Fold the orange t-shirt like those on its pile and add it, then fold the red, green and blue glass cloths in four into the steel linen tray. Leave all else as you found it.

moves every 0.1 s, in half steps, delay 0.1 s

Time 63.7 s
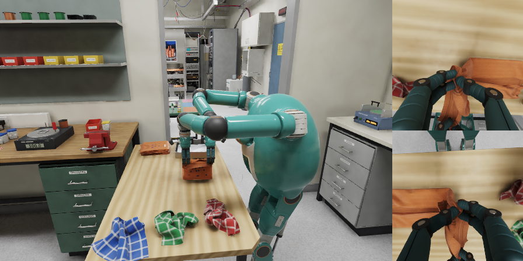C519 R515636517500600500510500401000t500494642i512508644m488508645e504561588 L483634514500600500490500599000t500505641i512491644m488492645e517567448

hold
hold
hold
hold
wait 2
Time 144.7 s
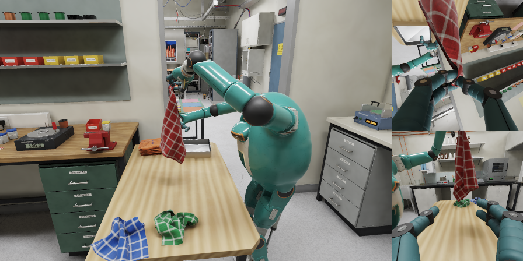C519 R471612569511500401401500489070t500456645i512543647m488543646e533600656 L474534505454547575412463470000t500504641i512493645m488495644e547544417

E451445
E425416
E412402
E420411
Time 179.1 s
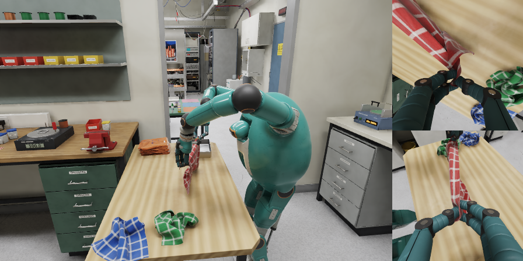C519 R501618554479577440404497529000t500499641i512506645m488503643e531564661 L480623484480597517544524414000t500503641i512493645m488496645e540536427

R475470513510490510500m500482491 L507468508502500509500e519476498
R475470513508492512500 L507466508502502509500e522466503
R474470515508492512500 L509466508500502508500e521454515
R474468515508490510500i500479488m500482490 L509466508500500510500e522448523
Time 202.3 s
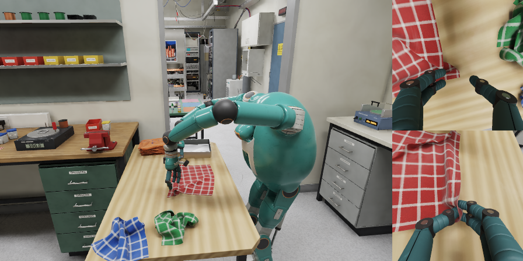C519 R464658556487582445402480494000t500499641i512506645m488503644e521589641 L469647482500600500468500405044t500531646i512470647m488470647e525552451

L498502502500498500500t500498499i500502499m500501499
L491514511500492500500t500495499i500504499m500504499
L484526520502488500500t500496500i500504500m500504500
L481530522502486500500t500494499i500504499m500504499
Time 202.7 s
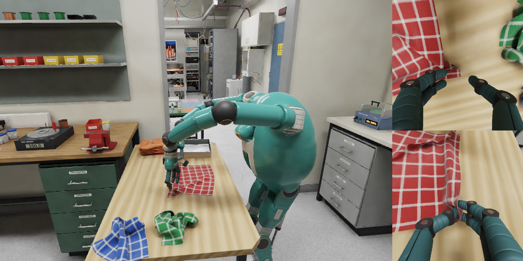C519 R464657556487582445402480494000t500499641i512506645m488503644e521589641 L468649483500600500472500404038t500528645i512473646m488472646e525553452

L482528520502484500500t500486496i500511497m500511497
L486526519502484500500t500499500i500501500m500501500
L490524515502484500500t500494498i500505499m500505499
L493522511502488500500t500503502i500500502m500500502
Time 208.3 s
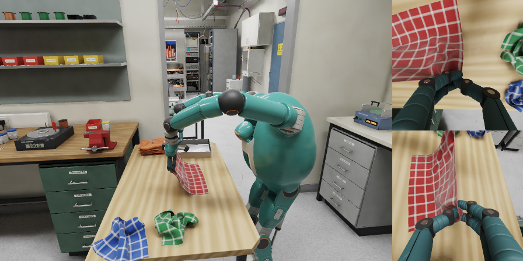C519 R464629557487582445402480494000t500499641i512506645m488503644e521574645 L467629486492599511492511401000t500500640i512501642m488495644e531542446

R502460500 L514460500504500502500e521470488
R502478500
L502498500
hold
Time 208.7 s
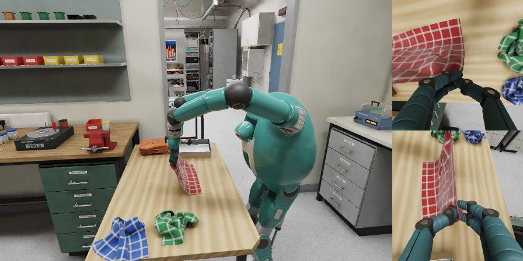C519 R464621558487582445402480494000t500499641i512506645m488503644e522571646 L470621486489598514492513401000t500500640i512501642m488495644e535536443

hold
hold
hold
hold
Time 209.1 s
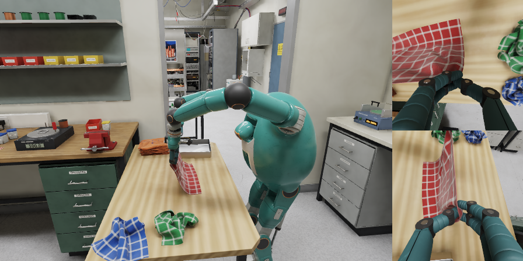C519 R464621558487582445402480494000t500499641i512506645m488503644e522571646 L470621486490598514492513401000t500500640i512501642m488495644e535536443

hold
R490508513504500504500 L505508513497500506500
R481518524507498509500 L509516525493500511500
R479522528509498511500 L509520529490498515500
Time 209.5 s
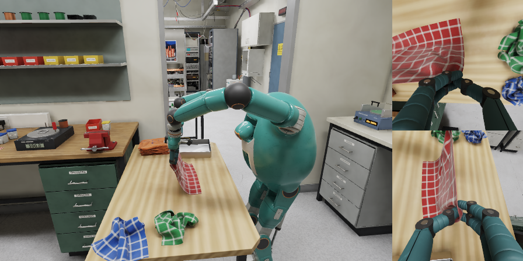C519 R464622558486583445402479494000t500499641i512506645m488503644e522571646 L470622487488598513492512401000t500500640i512501642m488495644e535536443

R480524520509498511500 L505522523492498515500
R481524512509498511500 L503524512495500511500
R482528502e493502491 L499526506495500508500
R482530498504500504500 L496530502
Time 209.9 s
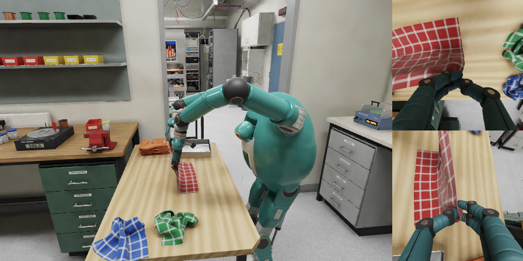C519 R459627563480585450404472491000t500500640i512506645m488503644e522572646 L471626491478597507492506401000t500500640i512501642m488495644e534533448

R484530498502500502500 L488532499
R484534498 L482534496
R486532496 L480532498500500502500
R492520497 L486520498
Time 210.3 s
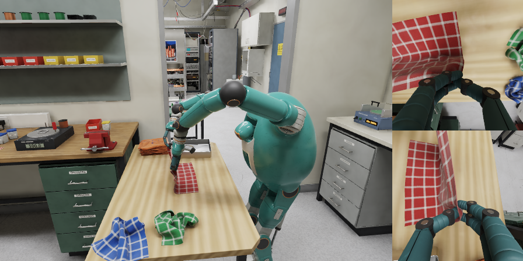C519 R456634563479585452405471490000t500500640i512506645m488503644e520575643 L469633491477597506492504400000t500500640i512501642m488495644e531536450

R498508500
hold
hold
hold
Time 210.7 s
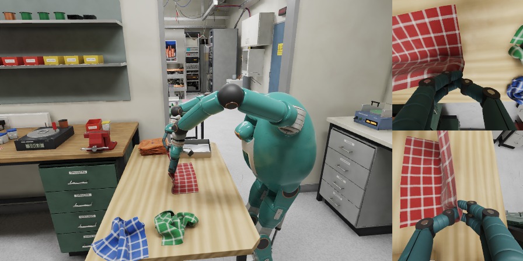C519 R454636562479585452405471490000t500500640i512506645m488503644e520576643 L467635491476597506492504400000t500500640i512501642m488495644e530538451

L500502498
hold
hold
hold
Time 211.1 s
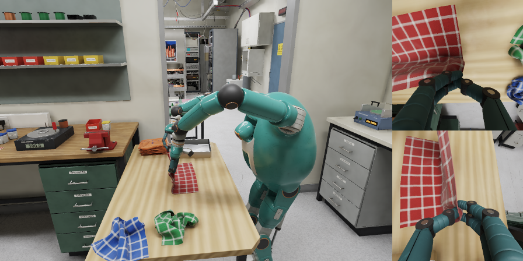C519 R455636562479585452405471490000t500500640i512506645m488503644e520576643 L467636491476597506492504400000t500500640i512501642m488495644e530538451

R508506505 L508502505498498504500
R517512508500502500500 L513502508495496508500
R523516511498502498500 L517504512493494509500
R525516511498502498500 L519506510493494511500e502478522
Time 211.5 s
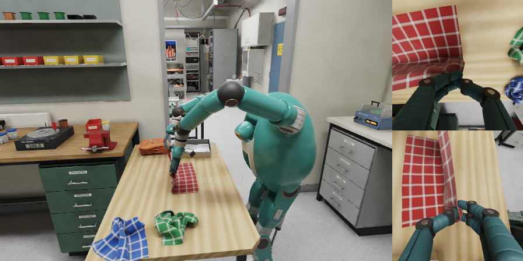C519 R457638564478585452405471491000t500500640i512506645m488503644e521576644 L469636492473596503494501400000t500500640i512501642m488495644e530536452

R523518511 L521508510495496511500e502484516
R523520511500502498500 L523510509495496509500e500488514
R521518508 L523510509495496508500m500520490e501494512
R523524511500502498500 L527518513495498506500e494514497
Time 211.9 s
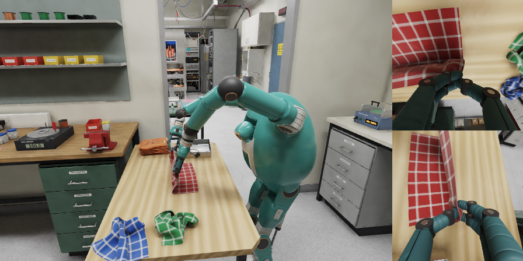C519 R462642566479585451404472492000t500500640i512506645m488503644e523577648 L473638494465594497497496400000t500500640i512501642m488495644e531532457

R521518510 L524516517e494558445
R521522508 L519522508t500481488e491594417
R517518506 L514518502502498502500e498594425
R519522508 L521524506e501598442
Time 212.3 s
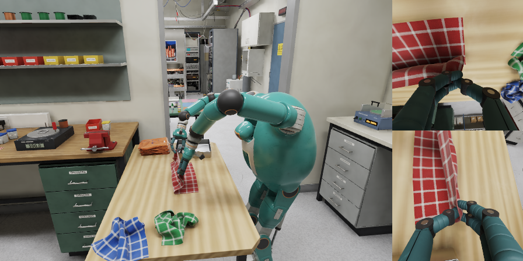C519 R466646568479585451404472493000t500500640i512506645m488503644e526578651 L477641496464593496498494400000t500500640i512501642m488496645e529543448

R523524511 L527528513m500520489e503604452
R527530511 L531536512e504604462
R525526509 L527534509e507590473
R523524509 L527532507e510578481
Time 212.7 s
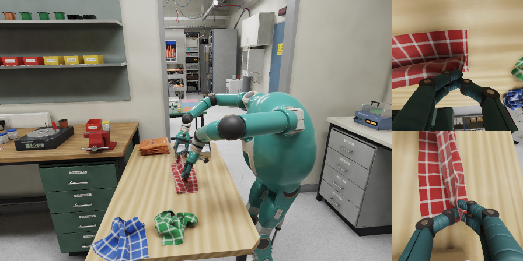C519 R471651570479585451404472493000t500500640i512506645m488503644e528579653 L483648498463593496498495400000t500500640i512501642m488495645e530564438

R525522507 L527528507e512568485
R525522507 L527526507e513562489
R525524507 L525528507e513560491
R523520507 L525524507e513554493
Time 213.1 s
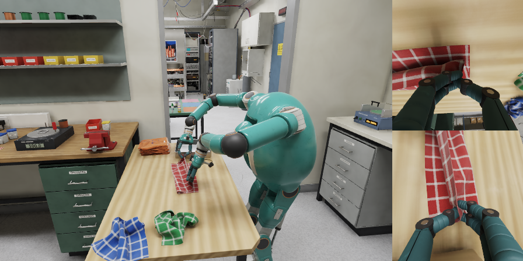C519 R477656571479585451404473493000t500500640i512506645m488503644e531581655 L489654499463593495498494400000t500500640i512501642m488495645e532579434

R523520507 L526526505e513552493
R526520505 L526526505e515548494
R522516502 L522522502e515542496
R512508501 L512510501
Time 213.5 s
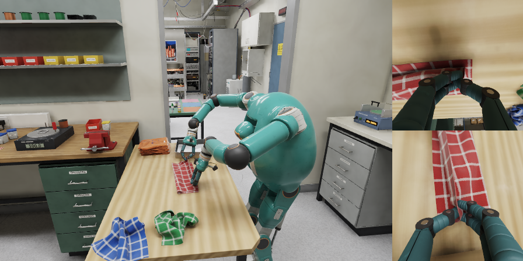C519 R482660572479585451404473493000t500500640i512506645m488503644e533582657 L494660500463593496498494400000t500500640i512501642m488495645e535590433

L504504502502498500500
hold
L500500500500500500500
hold
R502502500500500496500 L502502500
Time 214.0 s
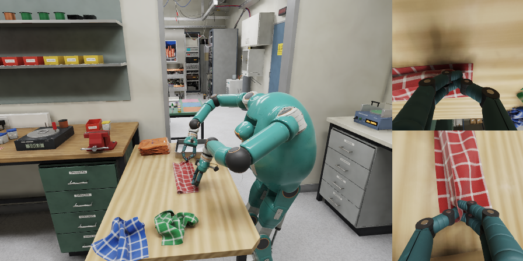C519 R483661572479585451404473493000t500500640i512506645m488503644e534582658 L495661501463593496499495400000t500500640i512501642m488495645e536593433

R504506500499496488500 L504506500
R504508500500494480500 L506508501
R504506500499494476500 L506510501
R506504501498494480500t500518489i500480489m500483491 L506508501t500483489m500519490e506516499
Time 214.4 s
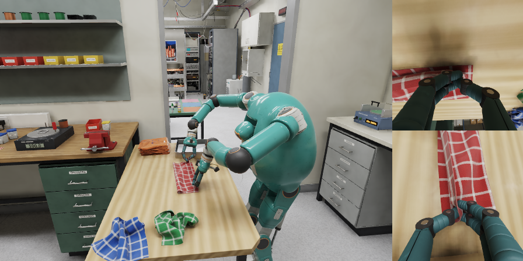C519 R484662573487586451402480491000t500500640i512506645m488503644e532583657 L496662501463593496499495400000t500500640i512501642m488495645e537594433

R506502501499496488500t500509495i500488494m500491496 L504504498t500491496i500505498m500511495e510520497
R506500501t500494503i500501500m500504501 Lt500507503i500492503m500498500e511518495
R506498501t500486505i500507501m500510502 L500500496t500514505i500487504m500492501
R506502501t500482505i500510501m500514502 L500502496t500517505i500486503m500490501e508516497
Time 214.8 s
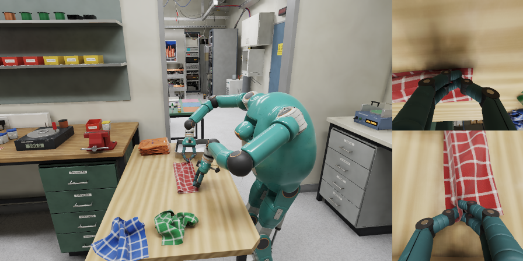C519 R485663573497587450401490488000t500499641i512506646m488503644e531584655 L497662500463593496499495400000t500501641i512499643m488494646e538597432

R506500501t500483504i500510501m500513502 L498500496m500490501e511518495
R506500501t500492501i500507500m500508501 L500500496t500507501i500492501e510518497
R506500501 L498500496t500504500m500496501e510514497
R506502501t500497500i500504500m500503500 L500500496t500505499i500494500m500495500e510516497
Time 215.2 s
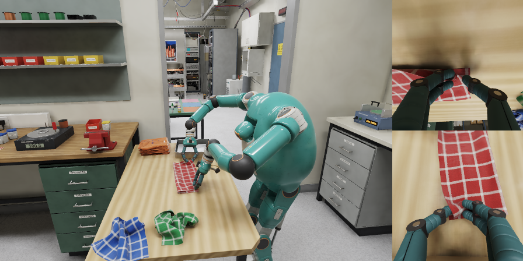C519 R486663573497587450401490488020t500480646i512517647m488518647e532584656 L497663500463593496499495400016t500518646i512485646m488484646e540601432

R506500501 L500500496e508516497
R508500501i500503500m500503500 L502500498500502498500t500503500i500496500m500496500e506512499
R512496501502500496500m500502500 L508496499498506496500m500498500
R516494502505498494500t500499500 L512492501497508492500t500501500i500498500m500498500
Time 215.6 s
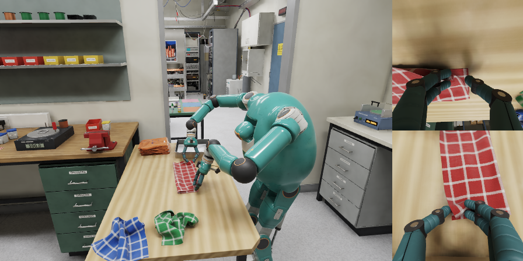C519 R488663573497587450401490488026t500478646i512521647m488521647e532583656 L497663499463593496498495400025t500522645i512480646m488479646e542604431

R520496502507498493500i500501500 L516494502497510490500
R518496502507498493500t500498500i500501500m500501500 L516494502499510490500t500501500i500498500
R518496502507498493500i500501500 L516494500497510492500m500499500
R518490500507498495500 L514490500497512492500
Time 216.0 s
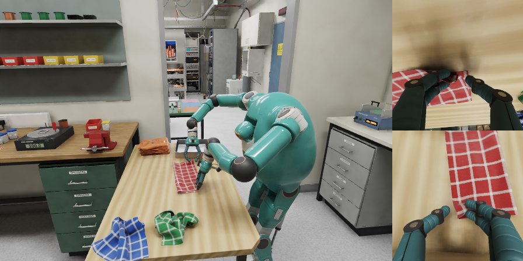C519 R492662574502589454401495487028t500477646i512522647m488522647e532582656 L500661499469595497491494401028t500523645i512478646m488478647e541602431

R512480499508494499500 L510480499497516492500
R506470501510492501500 L506470497497518492500
R504466498510492503500e491472495 L504466496497518492500
R504466498509490505500e492472495 L504468496497518492500
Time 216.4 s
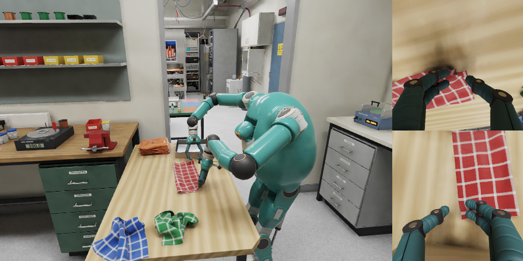C519 R494658574505591460401498483030t500476646i512523647m488523647e531579656 L503657499475597497480492402029t500523645i512477646m488477647e540598430

R506468499511490505500e492476495 L502466496497518492500
R504466500511492505500e495478493 L502466496497518492500
R506470501510492503500e495480493 L505470494497518492500
R504466498510490503500 L505466494497518494500
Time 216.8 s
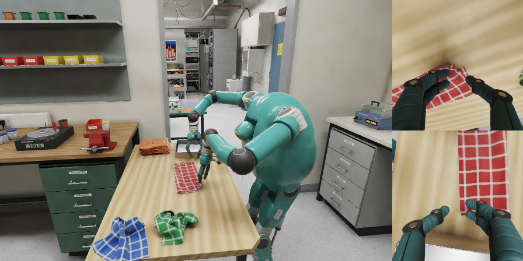C519 R496651574504594467403496477030t500476646i512523647m488523647e529574655 L504650498481598498466492406029t500523645i512477646m488477647e539593429

R506468499510490503500 L505468494497518492500
R504472498508492503500 L504472496497516494500
R502484500 L502484498
L500496500500502498500
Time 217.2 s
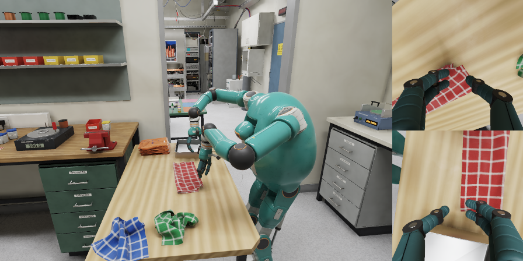C519 R496644574503596474405495470030t500476646i512523647m488523647e528569653 L505644497485599498454492412029t500523645i512477646m488477647e538588428

hold
hold
R498500498504490502500 L496518522503486494500t500499500i500501500m500501500
R496500498506480505500 L493534542505470491500t500495499i500503499m500504499
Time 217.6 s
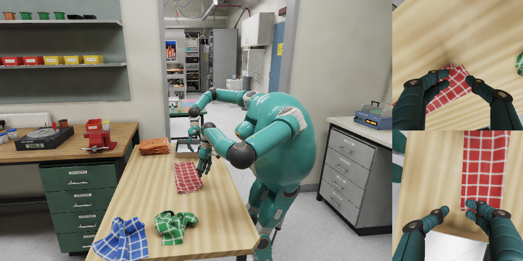C519 R497644574503597474405495470030t500476646i512523647m488523647e528569653 L505643497486599498453492412029t500523645i512477646m488477647e538587428

R496500498505474507500 L493542547505464489500t500498500i500502500m500502500
R496498498503474506500t500501500 L492538539503464488500t500494498i500505499m500505499
R498498496506476505500 L494534532506464487500t500499500i500500501m500501500
R496500496506476505500 L497532524505466489500t500495499i500503499m500503499
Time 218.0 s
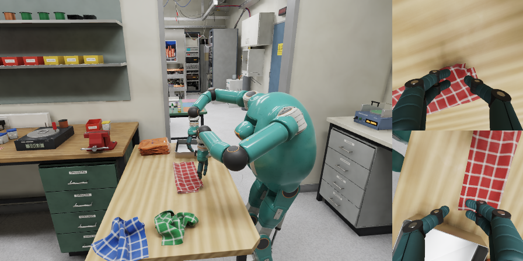C519 R496644574503598478412493454030t500476646i512523647m488523647e527569651 L503651506494600499475498403023t500520645i512480646m488480646e534594437

R496500496506476505500 L498528516505474492500t500501501i500500501m500500501
R498500496506474505500 L499526512502480498500t500502501m500499501
R498500496506474505500 L499524510502484500500i500500501m500499501
R496500498506476505500 L499524508500486500500t500501501
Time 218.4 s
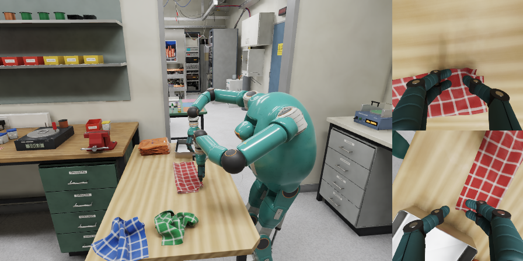C519 R495644573504598482420492440029t500476646i512523647m488523647e524570649 L503656510500600502494502400020t500518645i512481646m488481646e533600441

R496500498506476505500 L499520506500484500500i500501500m500501500
R496500496506474505500 L500518504500486500500
R498500496506474505500 L500518502502492500500
R498500496504476504500 L500518500
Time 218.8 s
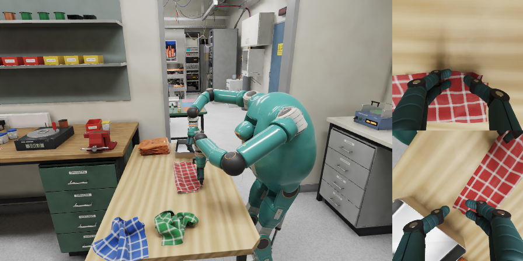C519 R495644572503599487433492426029t500476646i512523647m488523647e522570646 L503661511500600502506502400021t500520646i512481647m488481647e534603443

R496500496503476506500e493492491 L500514500
R496500498505476507500 L500512500
R498498498504486502500
R500500500
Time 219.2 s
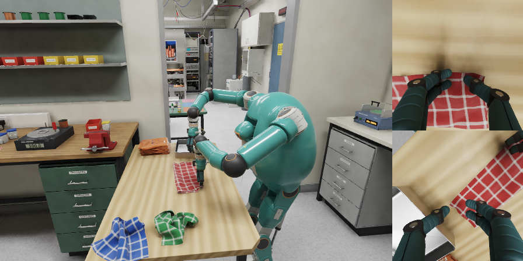C519 R494644571501600491451492413029t500476646i512523647m488523647e521569644 L503664511500600503508503400021t500519646i512481647m488482647e535604443

R498500500500500500500 L500506500500500500500t500501500
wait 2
L500506500
hold
Lt500501501
R500500502 L500504500t500499500i500503499m500502499
Lt500492498i500508498m500507498
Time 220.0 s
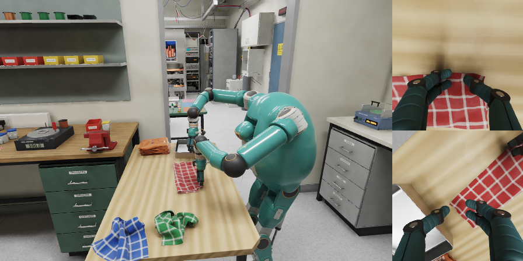C519 R494644571501600492452493412029t500476646i512523647m488523647e520569644 L503665511499600502508503400021t500519645i512481647m488482647e535604443

R500500500 Lt500486495i500512496m500512496
L500504500t500486494i500512496m500512496
Lt500493497i500507498m500507498
Lt500500501i500501500m500502500
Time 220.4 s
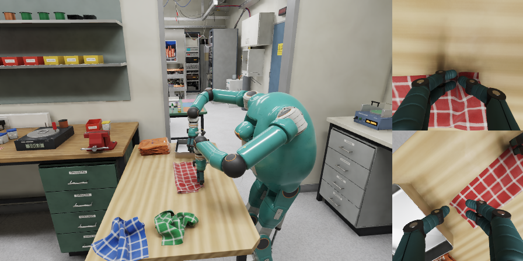C519 R494644571501600492452493412029t500476646i512523647m488523647e520569644 L503665511500600503508503400000t500508641i512492644m488491643e535605443

Lt500501502i500499501m500500501
Lt500502502
L500502500t500499500i500501500m500501500
Lt500494497i500506498m500505498
Lt500488494i500510496m500509496
Lt500480489i500516493m500517493
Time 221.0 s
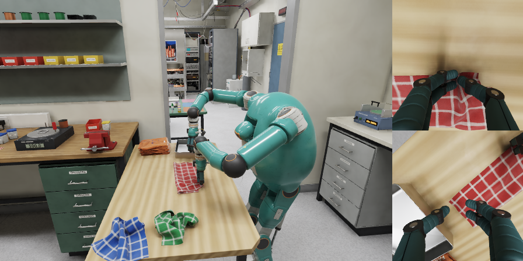C519 R494644571501600492452493412029t500476646i512523647m488523647e521569644 L503665511499600503508503400000t500508642i512492644m488492644e535605443

L500502500t500478487i500518491m500518491
L500502500i500518491
Lt500478486i500519490m500518491
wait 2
L494486497
L489470495
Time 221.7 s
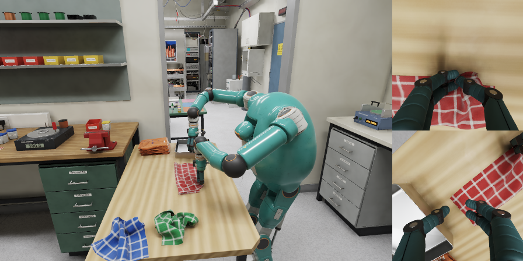C519 R494644571501600492452493412029t500476646i512523647m488523647e521569644 L503665511499600503508503400000t500505642i512494644m488495644e535605443

L485464494
L485468494e490474499
L483472494
L481476494
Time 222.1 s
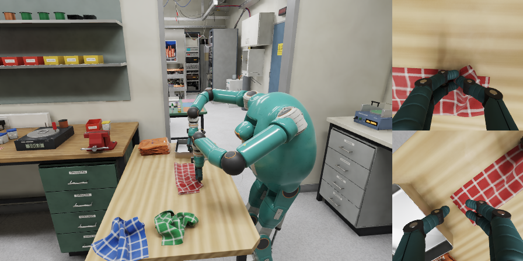C519 R494644571501600492452493412029t500476646i512523647m488523647e521569644 L500659510499600503508503400000t500505642i512494644m488495644e533601442

L475478491
L469480490
L467482490
L471486493
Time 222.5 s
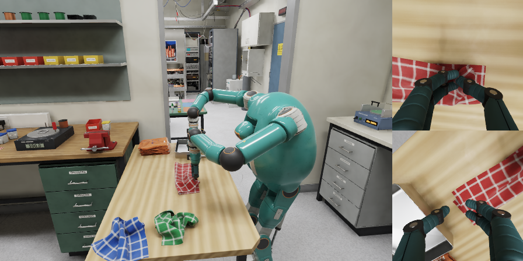C519 R494644571501600492452493412029t500476646i512523647m488523647e521569644 L495654508500600503508503400000t500505642i512494644m488495644e532597442

L481492494
L492502497
L504512498
L512522499
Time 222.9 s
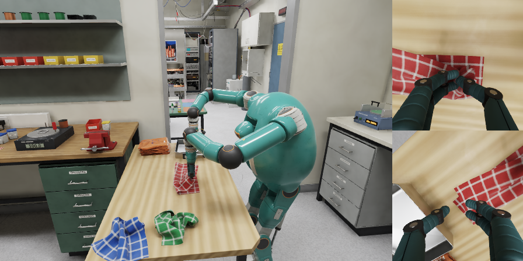C519 R494644571501600492452493412029t500476646i512523647m488523647e521569644 L490652507500600503508503400000t500505642i512494644m488495644e531595443

L516528500
L516528500
L514526500
L512522501
